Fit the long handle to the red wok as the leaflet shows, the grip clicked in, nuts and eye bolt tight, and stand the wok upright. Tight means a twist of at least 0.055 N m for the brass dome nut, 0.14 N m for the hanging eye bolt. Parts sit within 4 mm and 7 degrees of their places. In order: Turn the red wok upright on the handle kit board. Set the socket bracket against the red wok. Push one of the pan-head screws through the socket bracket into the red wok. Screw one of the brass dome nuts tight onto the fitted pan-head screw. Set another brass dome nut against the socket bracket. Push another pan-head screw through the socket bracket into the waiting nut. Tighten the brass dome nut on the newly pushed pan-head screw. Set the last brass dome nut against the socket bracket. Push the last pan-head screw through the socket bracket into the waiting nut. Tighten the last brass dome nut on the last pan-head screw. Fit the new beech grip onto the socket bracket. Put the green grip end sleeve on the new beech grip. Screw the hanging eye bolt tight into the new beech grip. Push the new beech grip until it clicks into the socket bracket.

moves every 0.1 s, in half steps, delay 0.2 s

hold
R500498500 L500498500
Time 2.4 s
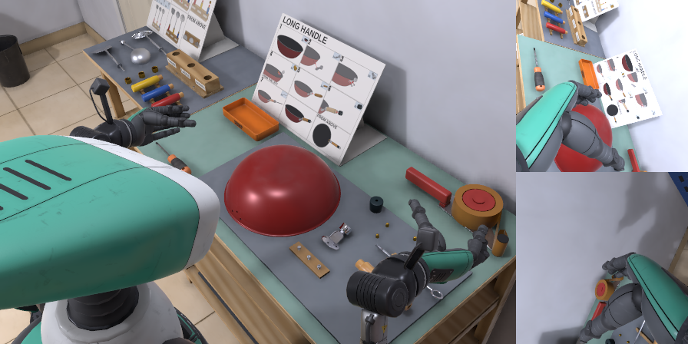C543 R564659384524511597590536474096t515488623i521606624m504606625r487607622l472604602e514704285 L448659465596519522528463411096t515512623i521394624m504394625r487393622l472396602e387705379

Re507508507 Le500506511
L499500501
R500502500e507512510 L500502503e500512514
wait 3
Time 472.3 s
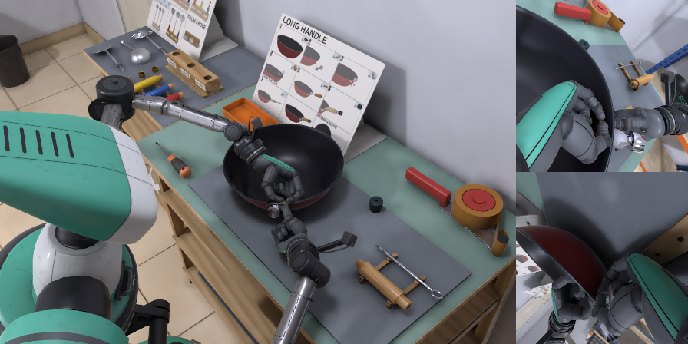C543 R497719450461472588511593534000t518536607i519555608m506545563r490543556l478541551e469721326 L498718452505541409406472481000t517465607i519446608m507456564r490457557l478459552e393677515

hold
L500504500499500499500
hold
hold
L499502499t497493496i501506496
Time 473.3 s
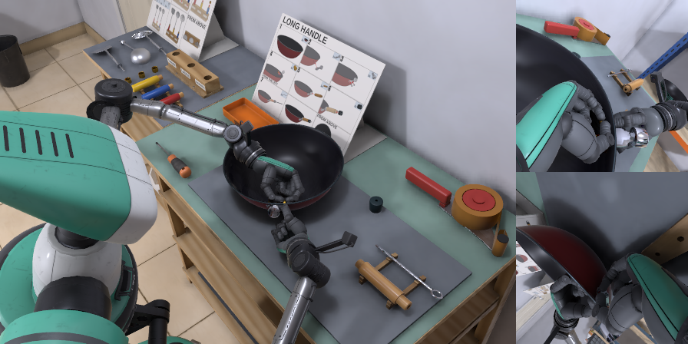C543 R497718450461472588511593534000t518536607i519555609m506545563r490543556l478541551e469721327 L498718452508541409402485484000t521465607i519447608m507455563r490457556l478458551e391679515

Lt499505500i499496500
Lt499505501i500497500
R500498500 Lt499505501
hold
L499498501t498502500
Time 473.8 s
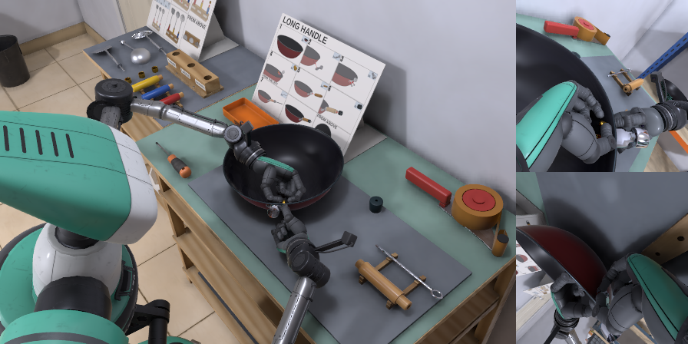C543 R496718450461472588511593534000t518536607i519555609m506545563r490543556l478541551e469721327 L498718452508541409402485485007t522470607i518442608m507455563r490457556l478458551e391679515

Lt498501500
Lt498500500
L500500500
Ri502491494 Lt499499500
hold
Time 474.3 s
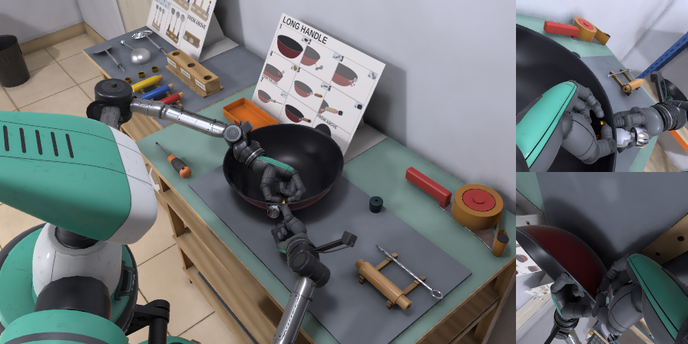C543 R497718450461472588511593534000t518536607i519555609m506545563r490543556l478541551e469721327 L498718452508541409402485485009t520472607i519442608m507455563r490457556l478458551e391679515

L497502500497510503500t499499499
L496502498494518508500t499498499
L496500498494508528500
L497500500497490549500
L497500500500476564500m500500501
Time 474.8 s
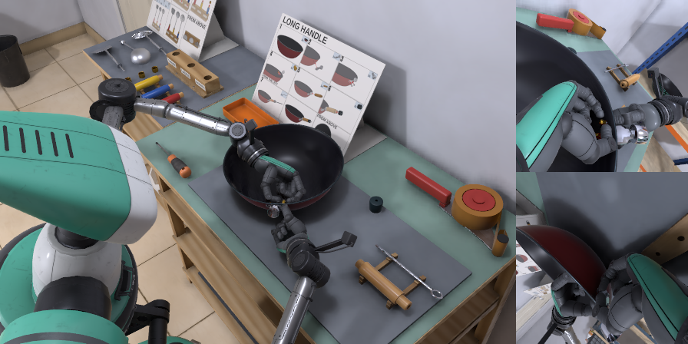C543 R497718450461472588511593534000t518536607i520555608m506545563r490543556l478541551e469721327 L497719452499539408402479492007t521471607i519442608m507455563r490457556l478458551e393679515

L497498500503470577500t499498500i499498500m500501505r500502504l500501501
L499500501504464586500t498497500m500502507r500501504l501502505
L500500500503462591500m500501508r500502507l500501504
L499498499501462592500m500500502l500501503
L499496499503464593500m500500502r500501505l501502503e584490493
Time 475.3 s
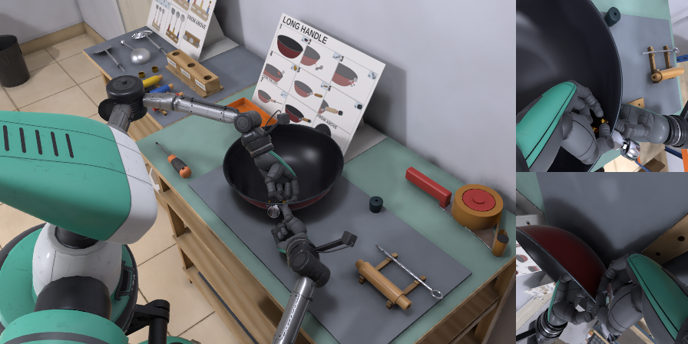C543 R497718450461472588511593534000t518536607i520555608m506545563r490543556l478541551e469721327 L497719452497538407441424471005t518468607i518440608m507457569r490459560l478460554e400678515

L499496499503464593500m499500502r500500502
L499496496503464593500r500500502l501501502
L499498496502466586500m500500502l500500501
L499498496501480554500e550492483
L499498499499494520500m500500501l500499501
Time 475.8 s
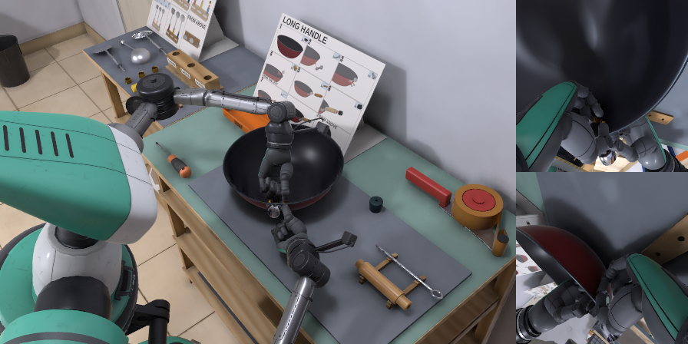C543 R497718450461472588511593534000t518536607i520555608m506545563r490543556l478541551e469721327 L496718452498538408528412463004t518467606i518440608m506457573r490460565l479462558e421676513

hold
Ll500499501
L500498497500500500500
Lt500496500i501505500
Lt500495500
